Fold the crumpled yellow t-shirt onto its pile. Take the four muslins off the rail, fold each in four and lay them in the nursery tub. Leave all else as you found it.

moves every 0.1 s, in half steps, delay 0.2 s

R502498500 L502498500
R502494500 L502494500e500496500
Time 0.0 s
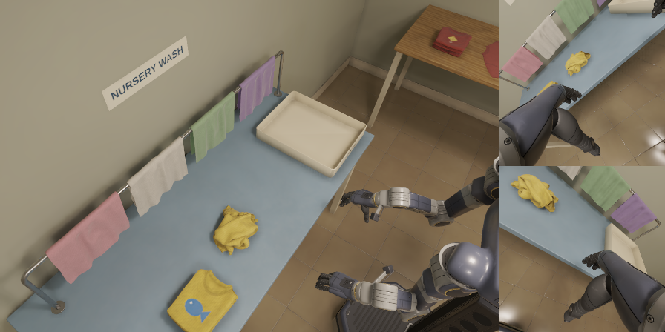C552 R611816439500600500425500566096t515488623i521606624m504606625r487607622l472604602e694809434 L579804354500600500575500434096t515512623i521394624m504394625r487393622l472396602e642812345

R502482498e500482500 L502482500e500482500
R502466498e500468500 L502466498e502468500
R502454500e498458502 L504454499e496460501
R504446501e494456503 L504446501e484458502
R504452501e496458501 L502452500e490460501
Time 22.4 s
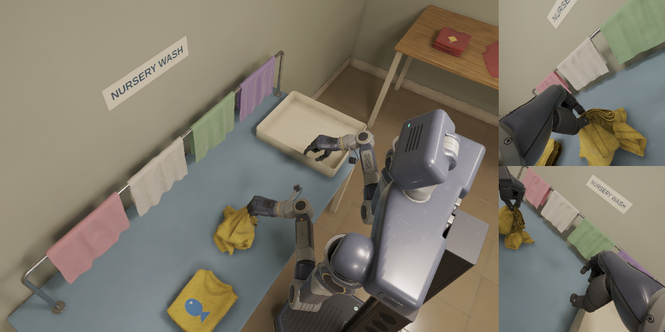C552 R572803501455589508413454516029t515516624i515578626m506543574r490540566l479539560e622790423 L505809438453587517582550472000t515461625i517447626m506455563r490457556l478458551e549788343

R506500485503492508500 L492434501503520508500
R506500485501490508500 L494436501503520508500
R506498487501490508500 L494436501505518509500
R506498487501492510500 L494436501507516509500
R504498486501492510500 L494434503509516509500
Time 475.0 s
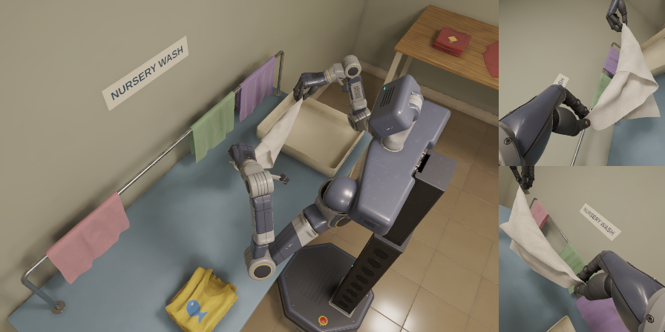C552 R552748532458591496410458492000t513535626i523547625m508549626r490543556l478541551e628783540 L492738443463583541499544410000t515465625i524451625m508451626r490457556l478458551e512776367

hold
hold
hold
hold
hold
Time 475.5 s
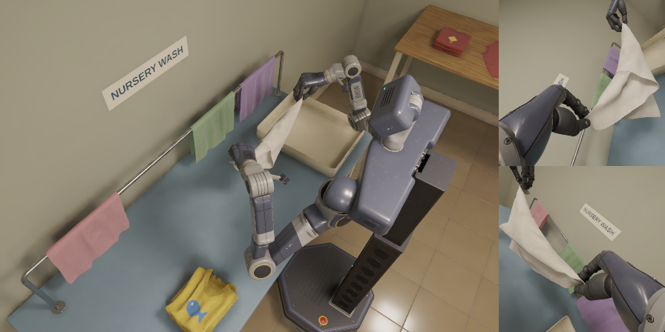C552 R552748532458591496410458492000t513535626i523547625m508549626r490543556l478541551e628783540 L492738443463583541499544410000t515465625i524451625m508451626r490457556l478458551e512776367

hold
hold
hold
hold
hold
hold
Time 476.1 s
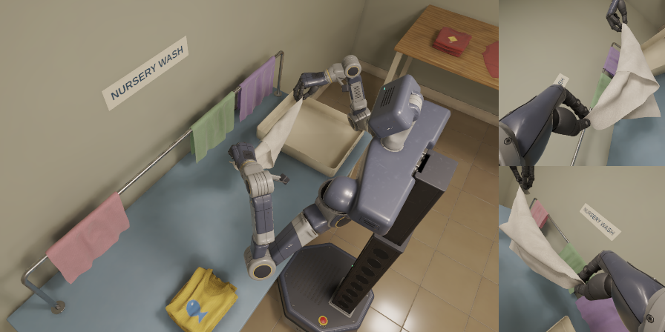C552 R552748532458591496410458492000t513535626i523547625m508549626r490543556l478541551e628783540 L492738443463583541499544410000t515465625i524451625m508451626r490457556l478458551e512776367

hold
hold
hold
hold
hold
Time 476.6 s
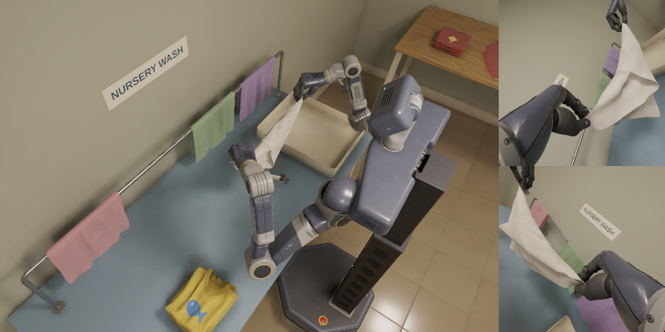C552 R552748532458591496410458492000t513536626i523547625m508549626r490543556l478541551e628783540 L492738443463583541499544410000t515465625i524451625m508451626r490457556l478458551e512776367

hold
hold
hold
hold
hold
hold
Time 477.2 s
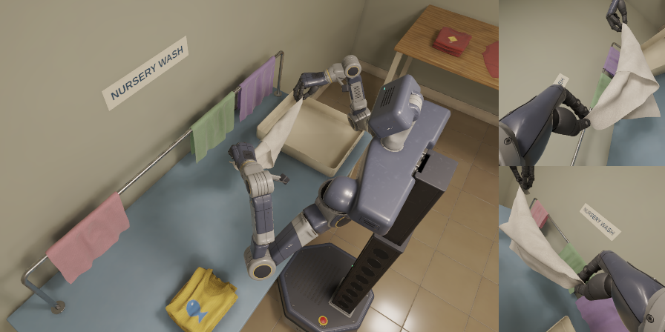C552 R552748532458591496410458492000t513536626i523547625m508549626r490543556l478541551e628783540 L492738443463583541499544410000t515465625i524451625m508451626r490457556l478458551e512776367

hold
hold
hold
hold
hold
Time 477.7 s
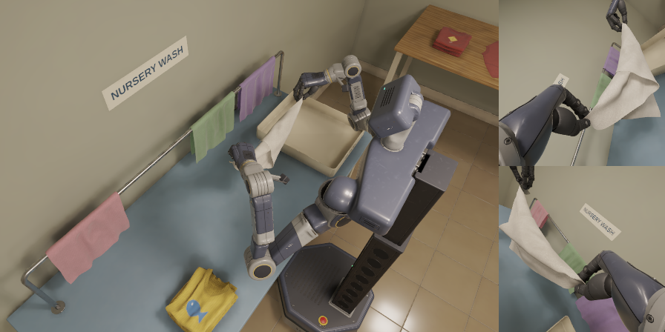C552 R552748532458591496410458492000t513536626i523547624m508549626r490543556l478541551e628783540 L492738443463583541499544410000t515465625i524451625m508451626r490457556l478458551e512776367

hold
hold
hold
hold
hold
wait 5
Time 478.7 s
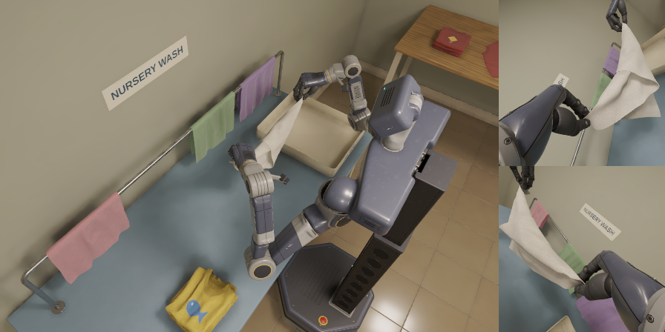C552 R552748532458591496410458492000t513536626i523546624m508549626r490543556l478541551e628783540 L492738443463583541499544410000t515465625i524451625m508451626r490457556l478458551e512776367

hold
hold
hold
hold
hold
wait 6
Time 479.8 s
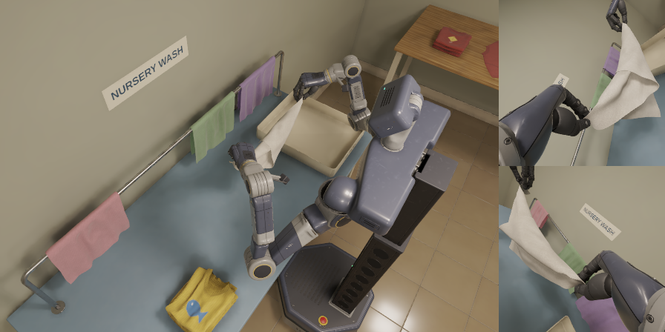C552 R552748532458591496410458492000t513536626i523546624m508549626r490543556l478541551e628783540 L492738443463583541499544410000t515465625i524451625m508451626r490457556l478458551e512776367

hold
hold
hold
hold
hold
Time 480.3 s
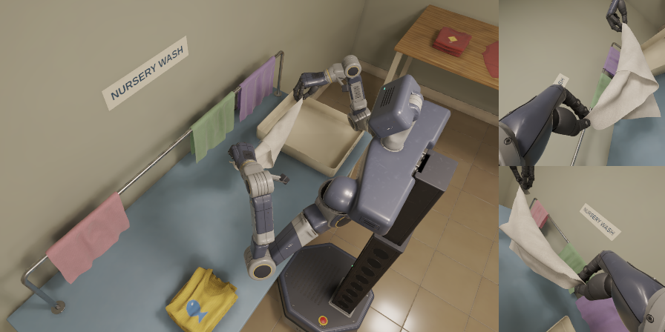C552 R552748532458591496410458492000t513536626i523546624m508549626r490543556l478541551e628783540 L492738443463583541499544410000t515465625i524451625m508451626r490457556l478458551e512776367

hold
hold
hold
hold
hold
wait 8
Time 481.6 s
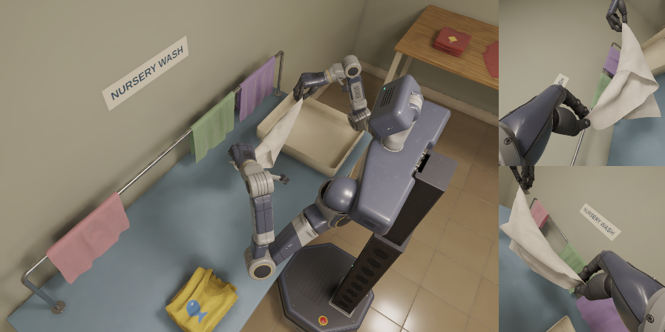C552 R552748532458591496410458492000t512536626i523546624m508550626r490543556l478541551e628783540 L492738443463583541499544410000t515465625i524451625m508451626r490457556l478458551e512776367

hold
hold
hold
hold
hold
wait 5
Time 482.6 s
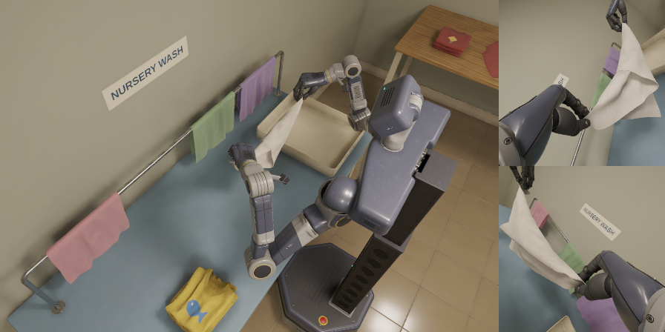C552 R552748532458591496410458492000t512536626i523546624m508550626r490543556l478541551e628783540 L492738443463583541499544410000t515465625i524451625m508451626r490457556l478458551e512776367

hold
hold
hold
hold
hold
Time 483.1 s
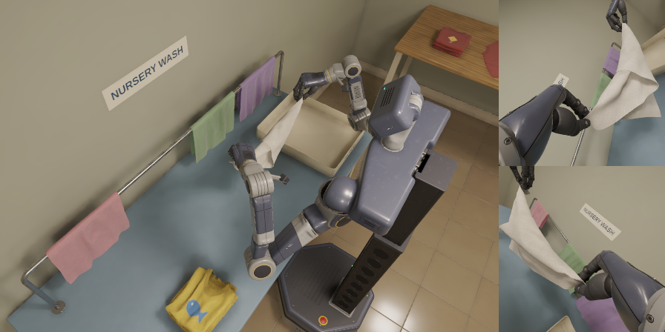C552 R552748532458591496410458492000t512536626i523546624m508550626r490543556l478541551e628783540 L492738443463583541499544410000t515465625i524451625m508451626r490457556l478458551e512776367

hold
hold
hold
hold
hold
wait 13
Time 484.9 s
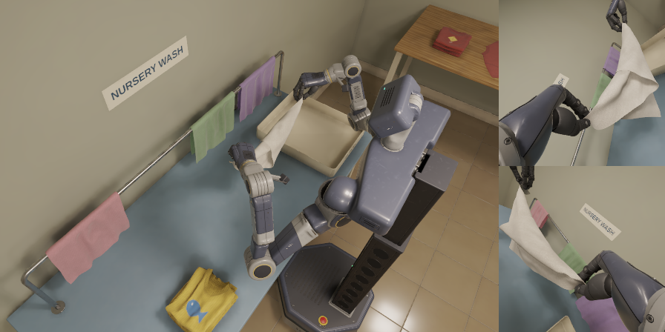C552 R552748532458591496410458492000t512536626i523546624m508550626r490543556l478541551e628783540 L492738443463583541499544410000t515465625i524451625m508451626r490457556l478458551e512776367

hold
hold
hold
hold
hold
hold
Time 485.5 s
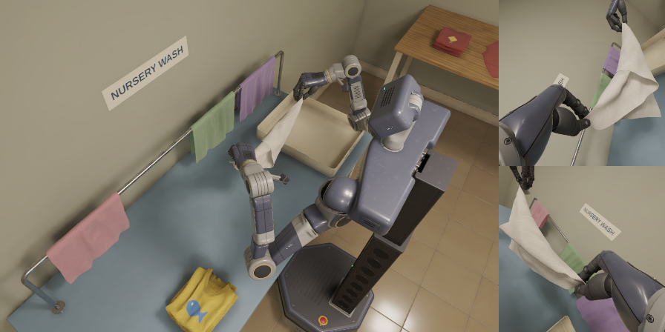C552 R552748532458591496410458492000t512536626i523546624m508550626r490543556l478541551e628783540 L492738443463583541499544410000t515465625i524451625m508451626r490457556l478458551e512776367

hold
hold
hold
hold
hold
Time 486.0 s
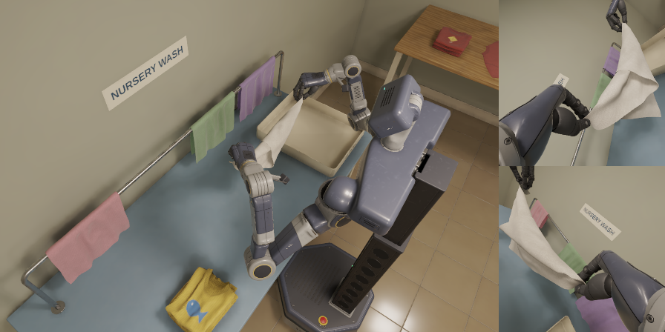C552 R552748532458591496410458492000t512536626i523546624m508550626r490543556l478541551e628783540 L492738443463583541499544410000t515465625i524451625m508451626r490457556l478458551e512776367

hold
R484526510502496498500 L516504514502498500500
R465550521503492496500 L530510530502496498500
R456560524501490494500 L533514537503496496500
R455558522501490494500 L531512537503496496500
R455558516503490494500 L534512535
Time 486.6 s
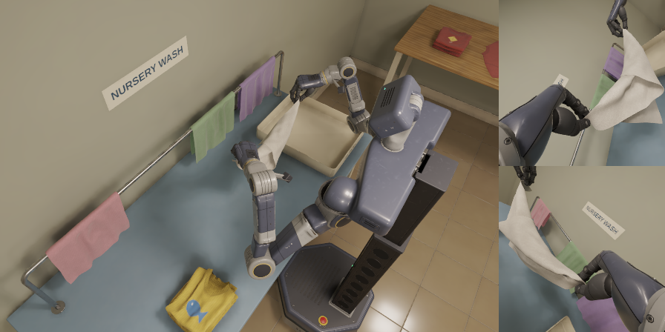C552 R547755535460592495409460488000t512536626i523546624m508550627r490543556l478541551e626787537 L496740447463583541502545411000t515465625i524451625m508451626r490457556l478458551e511778370

R458556512503490494500e491508491 L534512531502496498500
R458556510503492494500e491506495 L532512531503496496500
R458556508501492494500 L532510533503496496500
R459556504501490494500 L530510534502496498500
R461556503503490494500 L530512534502496498500
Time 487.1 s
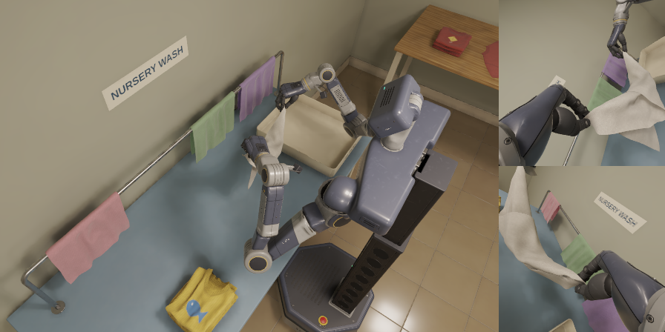C552 R535772540467594493408466479000t512536626i523546624m508550627r490543556l478541551e623789534 L505744457464583541506547412000t515465625i524451625m508451626r490457556l478458551e509778376

R462554501503492494500 L530512532503496496500e493496521
R464554497501492494500 L530510532503496496500
R469554494501490494500m497488494 L528510532502496498500
R471554492503490496500 L528510532502496498500
R471552490502494498500 L528510532
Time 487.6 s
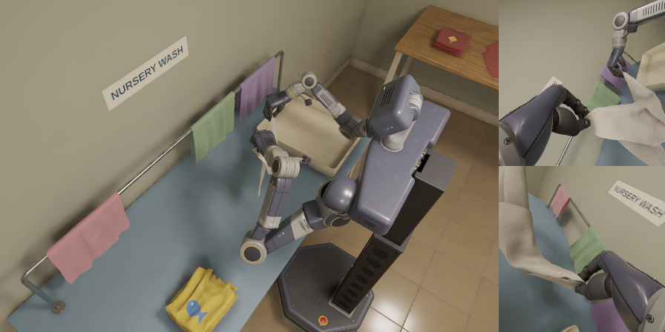C552 R523788540474596491409473470000t512536626i523546624m508550627r490543556l478541551e618790532 L512747467464584542511548413000t515465625i524451625m508451626r490457556l478458551e507777383

R472552486502496498500 L526510532
R470552482 L526510532
R468552481500498498500 L526510532
R469552478500496498500 L526510530
R467552475502496500500 L526510530
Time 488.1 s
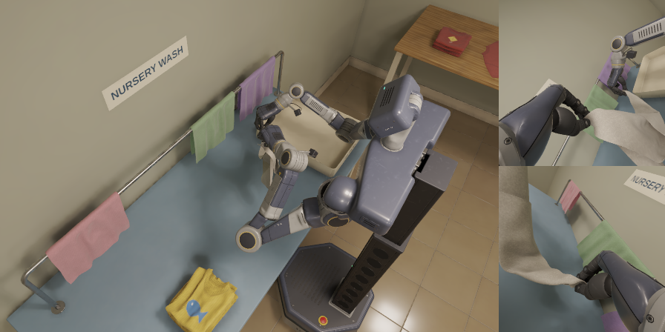C552 R515803537477597491410475465000t513537626i523546624m506548626r490543556l478541551e614792528 L519750476464584542513548413000t515465625i524451625m508451626r490457556l478458551e505776393

R466552471502496500500e483502492 L524510532
R464550469500496500500 L524510532
R464550467500496500500 L526510530e498492530
R463550463502496498500 L524510528
R463550461 L524508528
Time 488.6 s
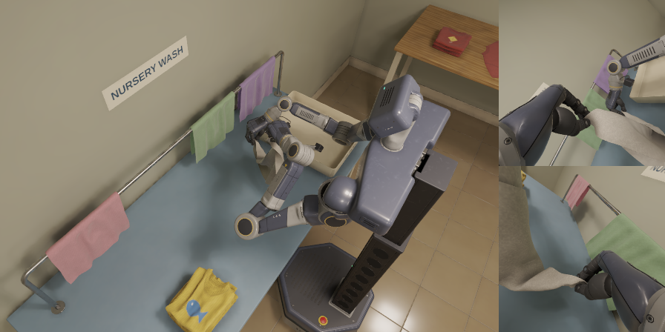C552 R505818530479597490411477461000t513537626i523546624m506548626r490543556l478541551e608793525 L525754485464584541513548413000t515465625i524451625m508451626r490457556l478458551e504775402

R463548459500498500500 L524508530
R464550457500496500500 L524510530
R464548455502496500500 L522510529
R464548451502496500500 L522510527
R466544453500496500500 L523508525
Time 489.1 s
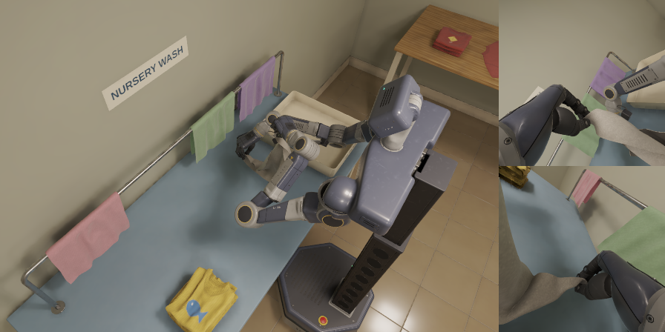C552 R494833518481598490412479458000t513537626i523546624m506548626r490543556l478541551e600793521 L531757494464584541513548413000t515465625i524451625m508451626r490457556l478458551e506774412

R480526471500498500500 L516504514
R495506489502500500500
hold
hold
hold
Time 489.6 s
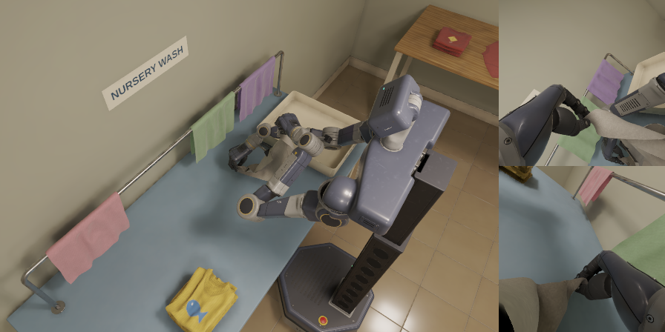C552 R488840511482598491413479456000t513537626i523546624m506548626r490543556l478541551e595792518 L535758498464584542513549414000t515465625i524451625m508451626r490457556l478458551e507774416

hold
R502498500t504522492i498494497m499491495
R504496503t503509496i501505501m501503498r500499502l500499501
R504494503t502486500i503525504m502523501r500498507l501498505
R504494501t503472499i501536502m502534500l501497506
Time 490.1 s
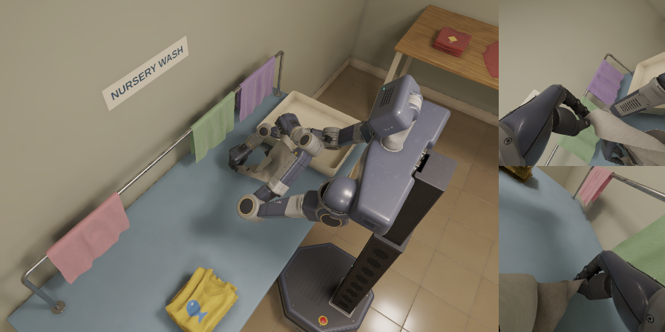C552 R488840511481598491413479456000t512537626i523546624m504548626r490543556l478541551e595792518 L535758498464583542513549414000t515465625i524451625m508451626r490457556l478458551e507774416

R504494501t501470500i501531501m500527500r500499504l501499507
R504496501t500482499i499519497m500517499r500500502l500500504
R504496503t500494499r500500502
R504494503r500500502l500500501
R504494503i499501499r500500502
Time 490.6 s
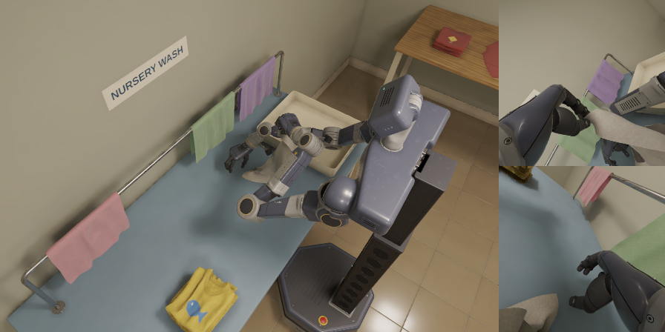C552 R488839512482598491413479456060t515509625i525583627m506584626r490541563l479539559e596792518 L535758498464583542513549414000t515465625i524451625m508451626r490457556l478458551e507774416

R504496501
R504496501r500499501
R504494501r500499501
R504494501
R504496501
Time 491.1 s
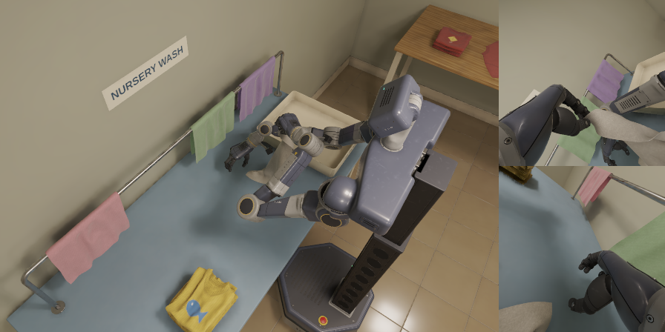C552 R489838512481598491413479456062t515508624i523585625m507586626r490541566l479539560e596793518 L535758498464583542513549414000t515465625i524451625m508451626r490457556l478458551e507774416

hold
hold
hold
hold
hold
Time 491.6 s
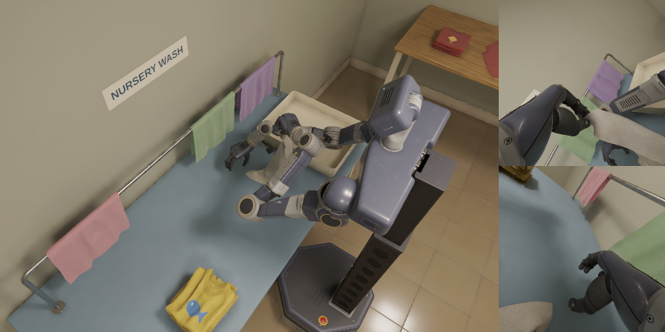C552 R489838513481598491413479456062t515508624i523585625m507586626r490540566l479539560e596793519 L535758498464583542513549414000t515465625i524451625m508451626r490457556l478458551e507774416

hold
hold
hold
Re494504487
Re491510475
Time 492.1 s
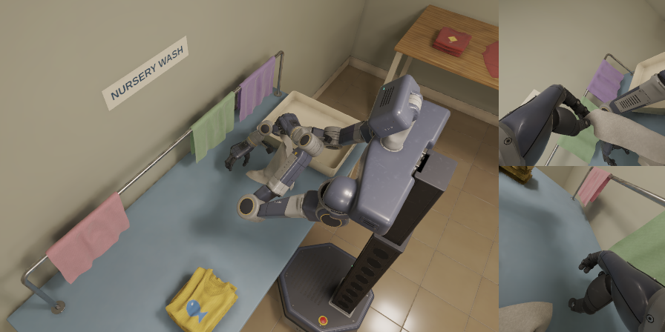C552 R489838513481598491413479456062t515508624i523585625m507586626r490540566l479539560e596793519 L535758498464583542513549414000t515465625i524451625m508451626r490457556l478458551e507774416

Re490512470
Re488510470
Re488508472
R502498500e488506472
Re486506472
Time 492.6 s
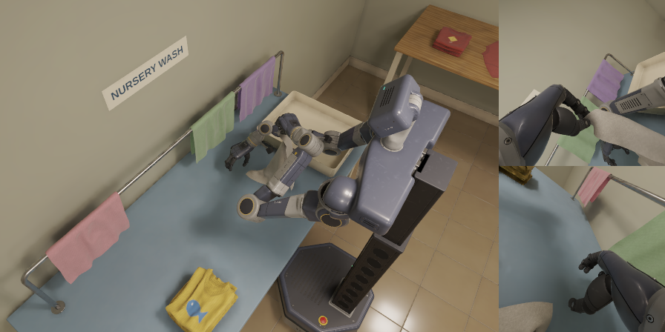C552 R489838513481598491413479456062t515508624i523585625m507586626r490540566l479539560e594796511 L535758498464583542513549414000t515465625i524451625m508451626r490457556l478458551e507774415

R504496503e487504476 L500498498
R517480523494504497500e495500493 L495496493
R534460545487506492500 L489494488
R543454554485508490500 L488494486
R543454552485508490500 L488494488
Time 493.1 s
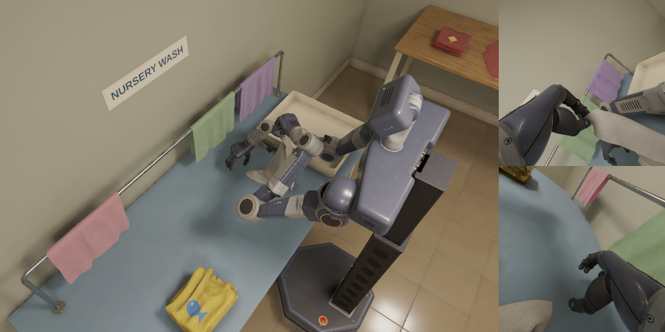C552 R492835516483598488412479458062t515508624i523585625m507586626r490540566l479539560e593797507 L534758497464583542513549414000t515465625i524451625m508451626r490457556l478458551e506774414

R540456548485508492500 L488494488
R538458544485508492500 L488492488e493496481
R536462535483508490500 L488492488
R532466529483510492500 L489492488
R535468523483516494500 L489492490500498500500
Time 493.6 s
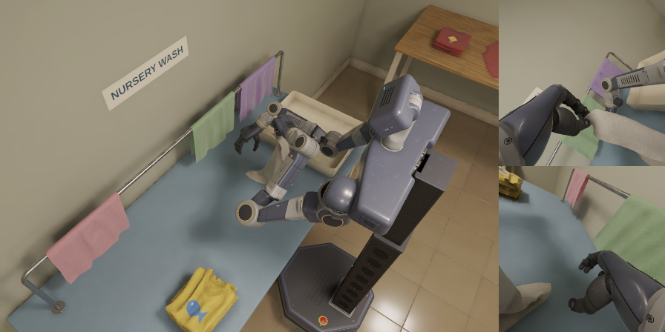C552 R503823529490596475407482468062t515508624i523585625m507586626r490540566l479539560e595794514 L529756495464583542513549414000t515465625i524451625m508451626r490457556l478458551e505774409

R538468517480522495500 L489492492500496500500
R543470512478524497500 L489490492500496500500
R547470509480526499500 L489490492500494500500
R548472503480526497500 L489490492500494500500
R550474501478524497500 L489490492500496500500
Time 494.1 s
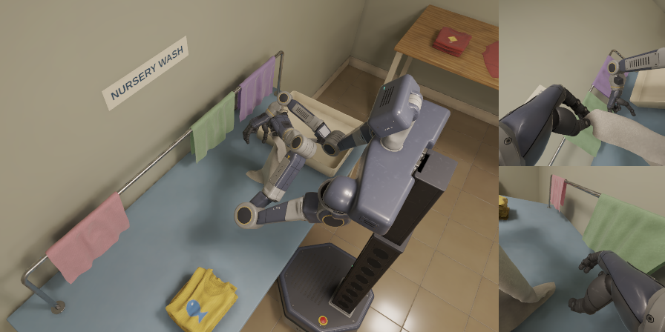C552 R513814535487590459402482489062t515508624i523585625m507586626r490540566l479539560e601798513 L526754492463584541515549414000t515465625i524451625m508451626r490457556l478458551e504773408

R553474495478524497500 L489490494500496500500
R554478491480524497500 L489490494500496500500
R550482489480524497500 L491492495500496500500
R549486485478524499500 L491492495500494500500
R545490482478524499500 L491492495500494500500
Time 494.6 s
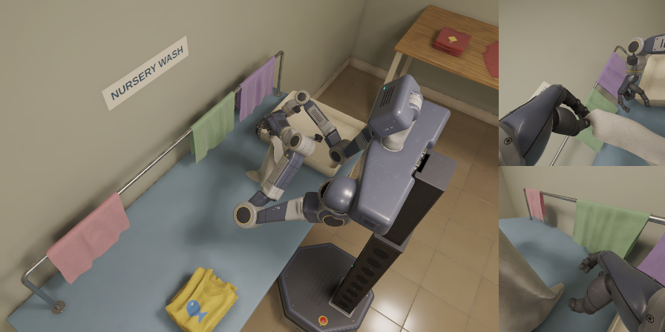C552 R527808533478581446403485517062t515508624i523585625m507586626r490540566l479539560e610805505 L522752491462584539519548415000t515465625i524451625m508451626r490457556l478458551e503771407

R541496479480524499500 L490494497500496500500
R538500475481526503500 L490494497500496500500
R536500473483526508500 L491494495
R534500470484526510500 L493494495500498500500
R535502468484526510500 L493494495500498500500
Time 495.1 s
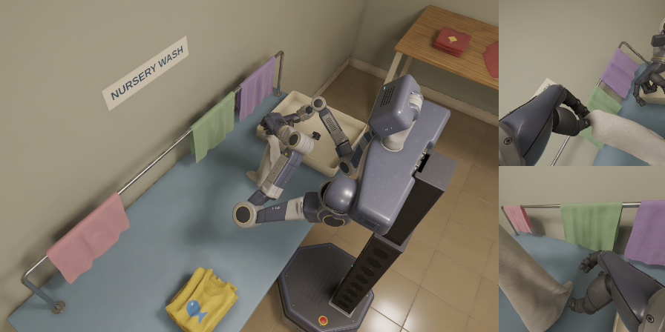C552 R538806528462570439411489543062t515508624i523585625m507586626r490540566l479539560e621810491 L519750490460584537523548415000t515465625i524451625m508451626r490457556l478458551e503770407

R535502466482524512500 L492494497500496502500
R533502464482524512500 L490494497
R532502462484526510500 L492496497500498500500
R530502458484526510500 L492496497
R528502455484526510500 L492496497502496500500
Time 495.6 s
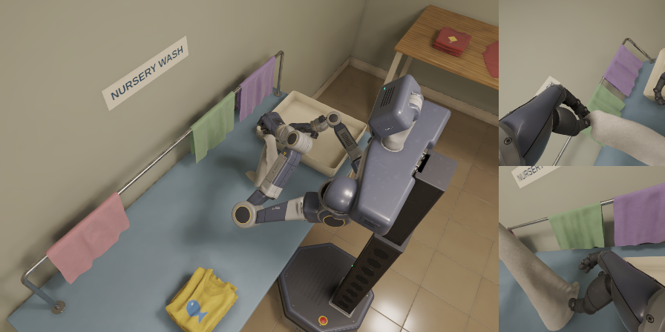C552 R546806519441555441425489566062t515508624i523585625m507586626r490540566l479539560e638810470 L516749490459584536525548416000t515465625i524451625m508451626r490457556l478458551e502769407

R529502453483526510500 L492494497
R527502451483526510500 L494496499500496500500
R523502451484526510500 L492496499
R515502468491516507500
R506500487
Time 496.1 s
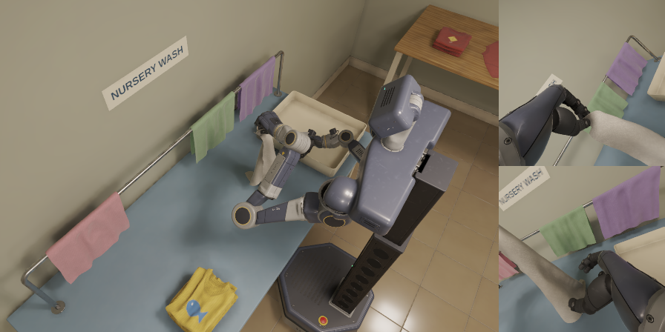C552 R553806507422541452445495584062t515508624i523585625m507586626r490540566l479539560e656798446 L514748489458584535527549417000t515465625i524451625m508451626r490457556l478458551e502769406

hold
hold
hold
hold
L505498497
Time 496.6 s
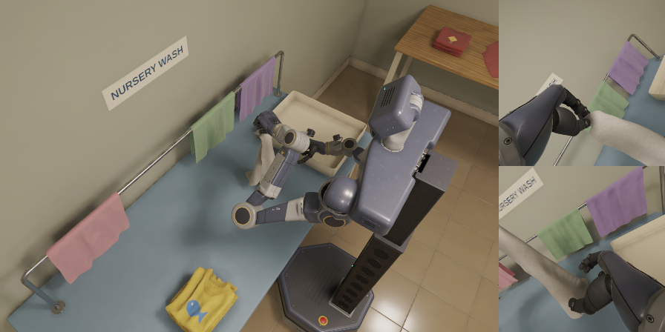C552 R554806504419538454449497586062t515508624i523585625m507586626r490540566l479539560e657796444 L513748489458584535527549417000t515465625i524451625m508451626r490457556l478458551e502769406

hold
L504500499
hold
hold
hold
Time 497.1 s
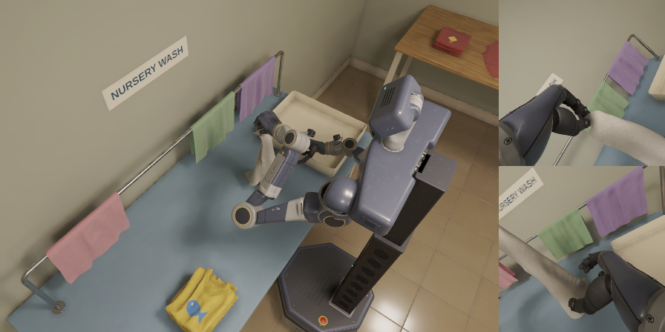C552 R554806504420538454449497586062t515508624i523585625m507586626r490540566l479539560e657796444 L513748489458584535527549417000t515465625i524451625m508451626r490457556l478458551e502769406

hold
R491508505498494502500 L501470496500504500500
R481516509495488505500 L497444492502510500500e484460502
R476518513495486505500 L495436491502512500500
R476518515495484503500 L495436491502512500500
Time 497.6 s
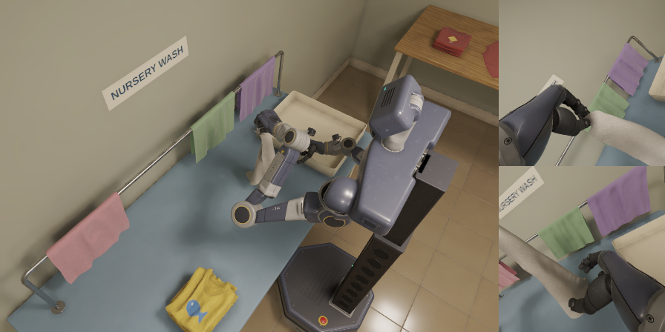C552 R552808505421535450446497584062t515508624i523585625m507586626r490540566l479539560e655799448 L513742488459583537524549416000t515465625i524451625m508451626r490457556l478458551e500765407

R476516513495484503500 L497436490502510500500
R478518513495486503500 L497436490502510500500
R478518513495486505500 L497436490502512502500
R476518513495484505500 L497436490502512502500
R476518513495484503500 L495436491502512500500
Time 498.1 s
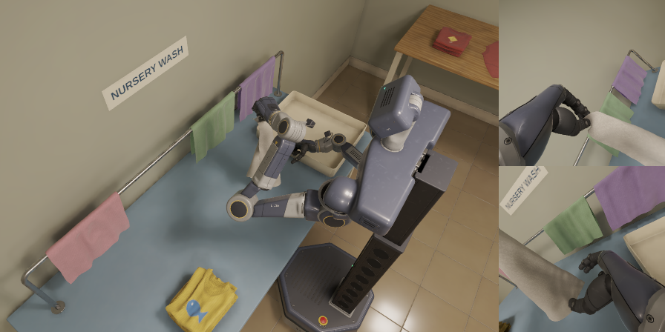C552 R545813509428529437434498575062t515508624i523585625m507586626r490540566l479539560e646807460 L511725486463583542515550415000t515465625i524451625m508451626r490457556l478458551e497754408

R478516513497486504500 L495442491502510500500
R487508508 L499464494502506500500
R498502502500498500500 Le499492496
hold
hold
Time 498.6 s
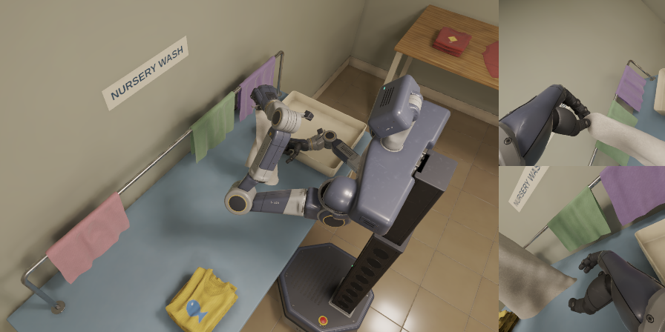C552 R540816511434526429427498568062t515508624i523585625m507586626r490540566l479539560e640810468 L510713485466582546508551415000t515465625i524451625m508451626r490457556l478458551e496747409

R502500498
hold
L500500500
R500502500 L500500500
hold
